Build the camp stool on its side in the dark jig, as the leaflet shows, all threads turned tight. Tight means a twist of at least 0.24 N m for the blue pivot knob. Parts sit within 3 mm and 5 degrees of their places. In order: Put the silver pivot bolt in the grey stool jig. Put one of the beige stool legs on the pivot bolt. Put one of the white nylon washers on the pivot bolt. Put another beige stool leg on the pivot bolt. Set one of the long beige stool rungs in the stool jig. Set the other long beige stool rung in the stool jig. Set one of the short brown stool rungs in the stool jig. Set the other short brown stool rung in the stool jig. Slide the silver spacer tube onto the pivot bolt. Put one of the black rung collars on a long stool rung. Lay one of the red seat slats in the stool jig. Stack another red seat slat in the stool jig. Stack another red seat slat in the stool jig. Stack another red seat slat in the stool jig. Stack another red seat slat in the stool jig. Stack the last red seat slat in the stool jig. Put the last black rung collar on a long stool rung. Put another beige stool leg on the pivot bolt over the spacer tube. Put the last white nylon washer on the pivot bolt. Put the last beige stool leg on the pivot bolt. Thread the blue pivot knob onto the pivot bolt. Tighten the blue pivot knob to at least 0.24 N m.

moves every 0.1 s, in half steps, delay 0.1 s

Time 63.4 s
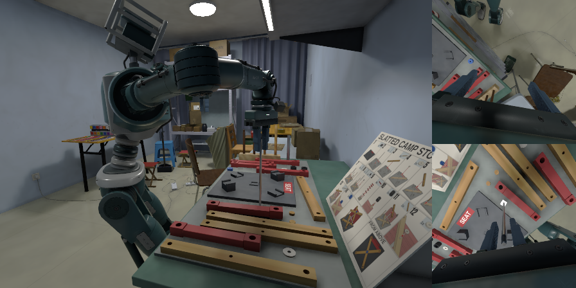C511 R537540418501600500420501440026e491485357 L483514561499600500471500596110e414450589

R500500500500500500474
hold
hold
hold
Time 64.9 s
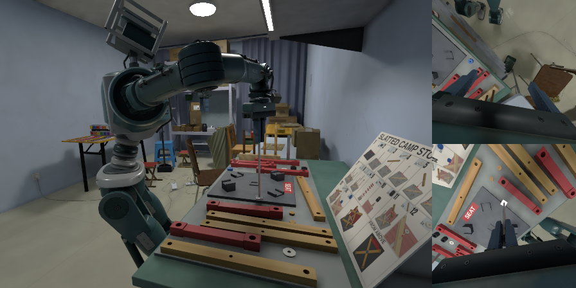C511 R537533426503600501419504442007e495482361 L483514561499600500471500596110e414450589

R492494600505512490500
R491496598505512490500
R494500593506512492500
R496502578504510493500
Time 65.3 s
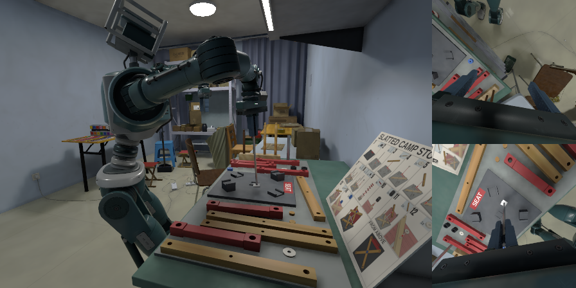C511 R535532446510599505415511449007e503478372 L483514561499600500471500596110e414450589

R497502561502506493500
R497502540503504495500e513490532
R499502525e508492519
R499502511502502499500e502496508
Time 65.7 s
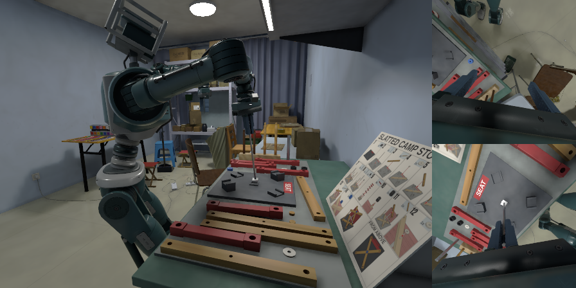C511 R534533460515599506413516454007e509476382 L483514561499600500471500596110e414450589

hold
hold
hold
hold
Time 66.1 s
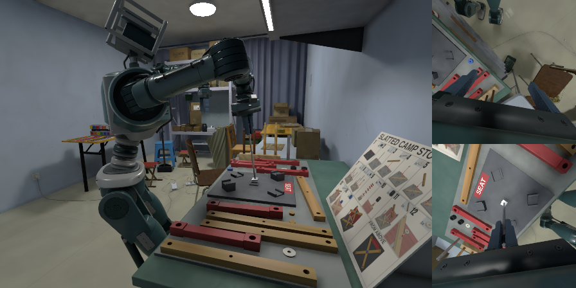C511 R534533461515599507412516455007e509475383 L483514561499600500471500596110e414450589

hold
R500498500
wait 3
R501506502
R501514504
R499518504
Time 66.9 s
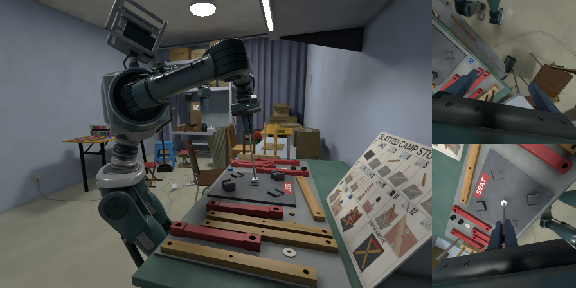C511 R534534462515599507412516455007e509475384 L483514561499600500471500596110e414450589

R499516502
R496512501
R493506498
R490502495
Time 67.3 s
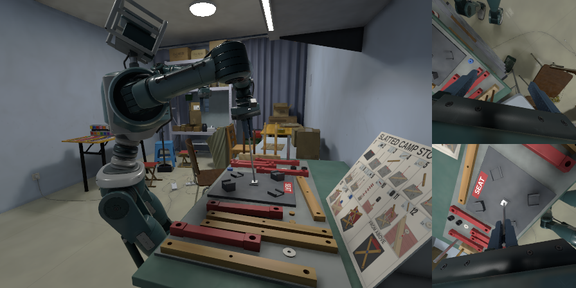C511 R533537462515599507412516455007e510477384 L483514561499600500471500596110e414450589

R492500494
R499500498497500503500
R505500503494500508500
R512502505491500511500
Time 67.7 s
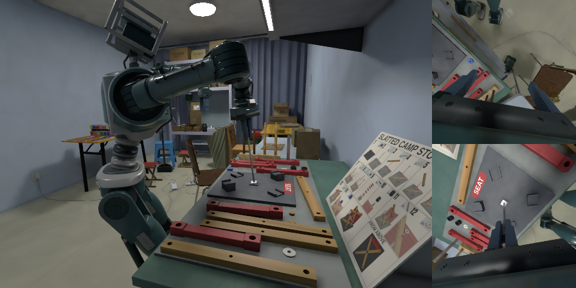C511 R533537462514599507412516455007e509477383 L483514561499600500471500596110e414450589

R519502507490500515500
R523504508490500515500
R523504508490500515500
R519502507491500511500
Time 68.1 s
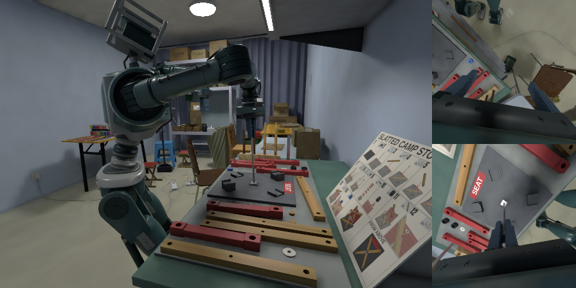C511 R537537464506600503411506454007e512478389 L484514561499600500471500596110e414450589

R514502504492500509500
hold
hold
R499500498
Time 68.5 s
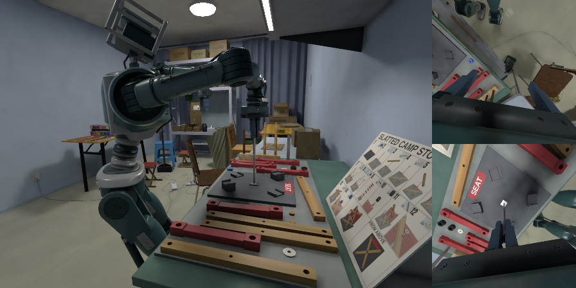C511 R540538465501600500411501454007e514478394 L483514561499600500471500596110e414450589

hold
hold
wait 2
R499500498498500501517
hold
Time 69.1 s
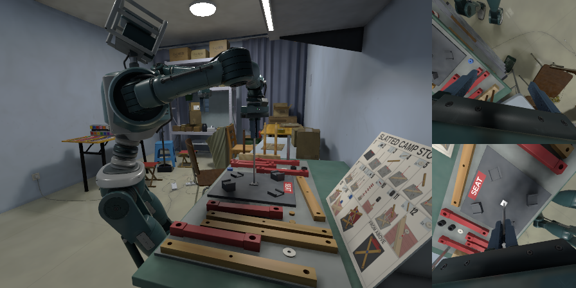C511 R540538465501600500411501454007e514478394 L483514561499600500471500596110e414450589

hold
hold
hold
hold
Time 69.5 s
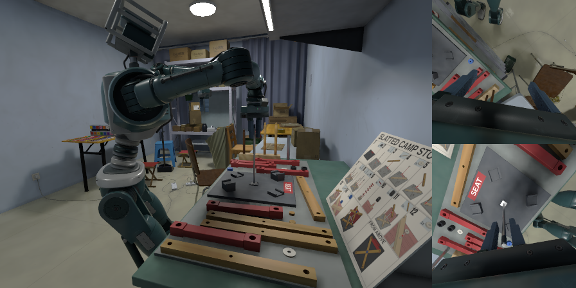C511 R540538465501600499411500454024e514478394 L483514561499600500471500596110e414450589

hold
hold
R507496494500502500500
R513494488502506501500
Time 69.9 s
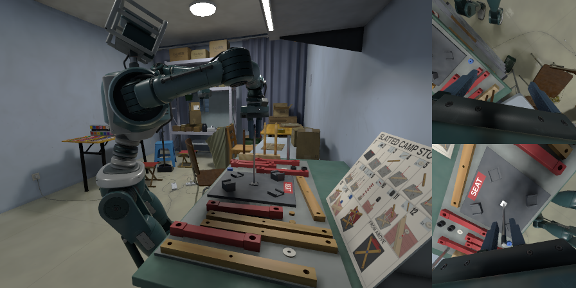C511 R540538465501600499411500454024e514478394 L483514561499600500471500596110e414450589

R524506476504512501500
R536526465505518503526e495512476
R549546454507522502500e494518473
R558560448507526504500
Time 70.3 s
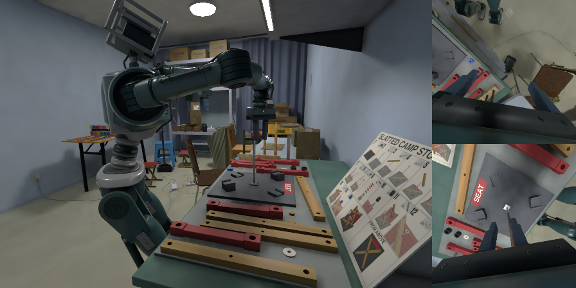C511 R546540459500600502407500464034e513480391 L483514561500600500471500596110e414450589

R560568443509528504500
R560570443509528502500
R562570442508528500500
R562570442508528500500
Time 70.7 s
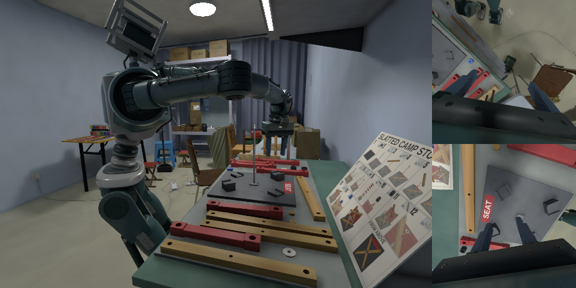C511 R559555447498600509401500483050e512487385 L483514561499600500471500596110e414450589

R562570442508530500500
R562570442510528499500
R561570445510528499500e502538508
R560566447508526498500e505536517
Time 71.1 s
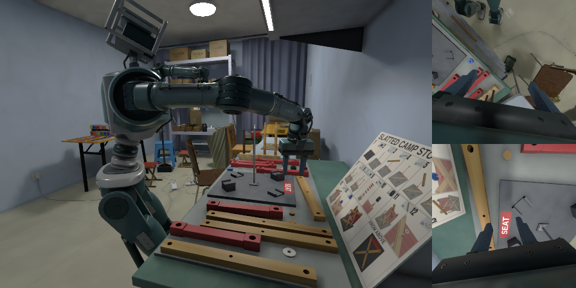C511 R573570434500599516400500504050e512496384 L483514561500600500471500596110e414450589

R550558456506522498500e507536523
R538548466506518498500
R527534478504512499500
R515520487501506498500
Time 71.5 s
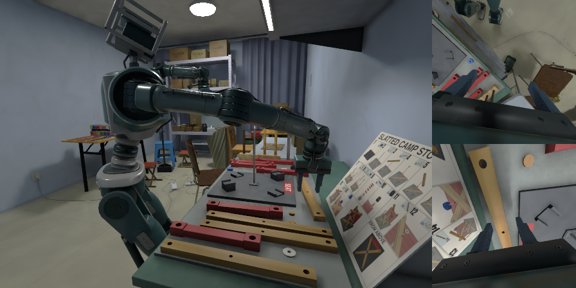C511 R582582426504598520402500519050e513504388 L483514561499600500471500596110e414450589

R507510494
hold
hold
hold
hold
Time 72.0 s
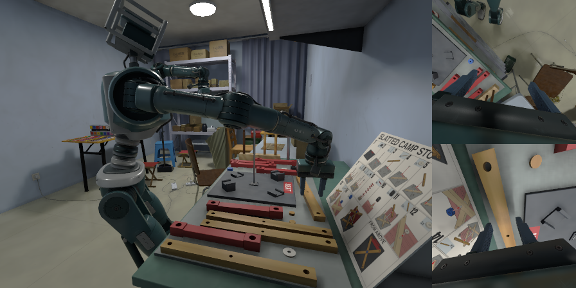C511 R584584424505598520402500521050e513506389 L483514561499600500471500596110e414450589

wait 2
R501506502
R502514501
R503526503
R502532501501500498500
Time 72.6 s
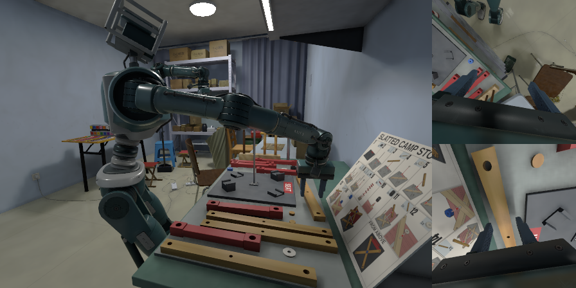C511 R584586425505598520402500521050e513507390 L483514561499600500471500596110e414450589

R500528500
R499520498
hold
hold
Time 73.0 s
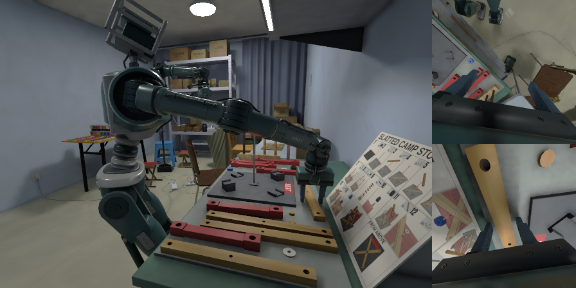C511 R584591425506598521402501521050e513510392 L483514561499600500471500596110e414450589

hold
R500500500500500500460
R500500500500500500460
R500500500500500500460
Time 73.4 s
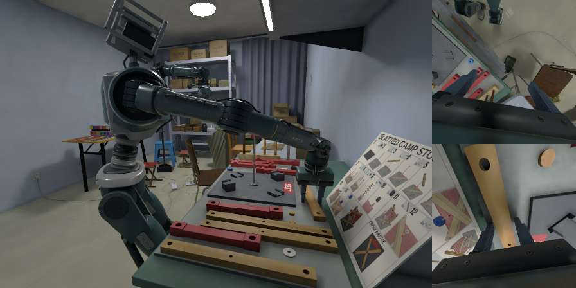C511 R584591425506598521402501521040e513511392 L483514561499600500471500596110e414450589

R500500500500500500465
hold
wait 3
R499492502 L500500500500480500500
R497480503500498500500 L500500500500458500500
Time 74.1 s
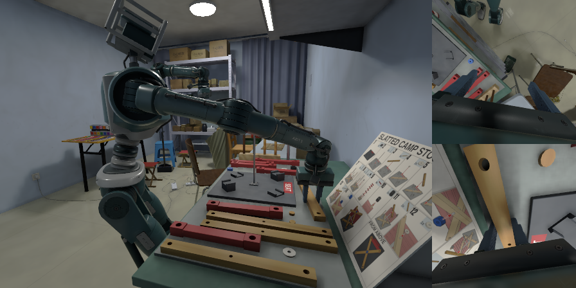C511 R584591425506598521402501521031e513511392 L483514561499600500471500596110e414450589

R492460507500494500500 L500500500500440500500
R486442510500492500500 L500500500500428500500
R476424517500486500500e494450464 L500500500500420500500
R467412524500482500500e491448463 L500500500500420500500
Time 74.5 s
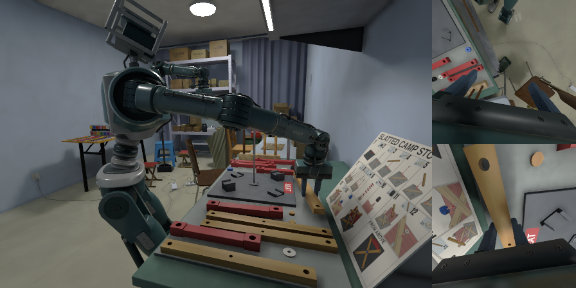C511 R582583426505598520402502517031e513506388 L484514561499600500435500576110e413447587

R460404528501478502500e490450467 L500498500500422500500
R459402531501478502500e490452474 L500498500500422500500e498490492
R459402531501476502500e490454480 L500500500500420500500e498496499
R461402530501476502500e492458486 L498502501500420500500e499494496
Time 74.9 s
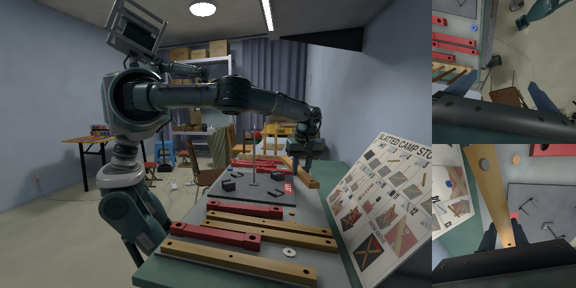C511 R575564432502598520400501503031e511495381 L484514561499600500404499528110e413443584

R461402530501476502500e493460490 L500500500500420500500e498500501
R461400530501478502500e494460495 L499498498500420500500e498500501
R459402531501478502500e496462499 L500500500500420500500e499504502
R461402530501476502500e497464505 L500500500500420500500
